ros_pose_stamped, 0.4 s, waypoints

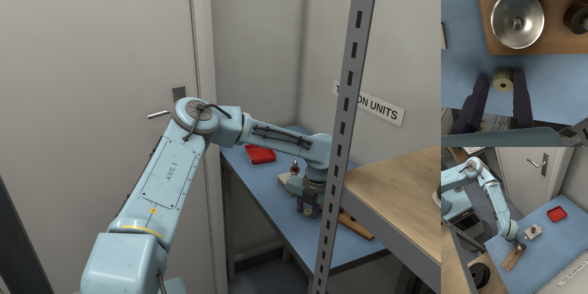R 568 310 15, -1 0 -100, 48 -88 0, 32. Camera 126 -249 609, 28 83 -49, 94 -35 -5
pose: {position: {x: 0.5676, y: 0.3104, z: 0.0146}, orientation: {x: -0.969, y: -0.248, z: 0.002, w: 0.002}}
gripper: {position: 0.0321}

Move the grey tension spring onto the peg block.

pose: {position: {x: 0.5689, y: 0.3221, z: 0.0689}, orientation: {x: -0.968, y: -0.248, z: -0.023, w: 0.010}}
gripper: {position: 0.0211}
